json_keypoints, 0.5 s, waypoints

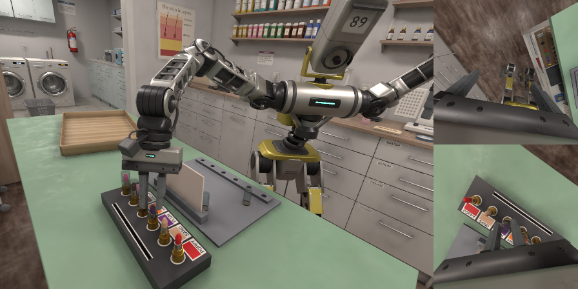R 494 -543 102, 21 -1 -98, -8 -100 0, 22. L 337 222 305, 0 0 -100, 0 -100 0, 110. Base. Camera 884 -457 398, -92 9 -37, 6 99 9
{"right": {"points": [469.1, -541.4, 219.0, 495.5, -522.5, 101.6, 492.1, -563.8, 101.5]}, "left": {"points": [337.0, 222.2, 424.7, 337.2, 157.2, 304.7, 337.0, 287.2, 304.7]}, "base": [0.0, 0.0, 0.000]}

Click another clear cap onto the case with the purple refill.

{"right": {"points": [464.0, -541.1, 215.9, 489.4, -532.8, 98.5, 487.8, -552.8, 98.4]}, "left": {"points": [337.1, 222.2, 424.7, 337.3, 157.2, 304.7, 337.1, 287.2, 304.7]}, "base": [0.0, 0.1, 0.000]}
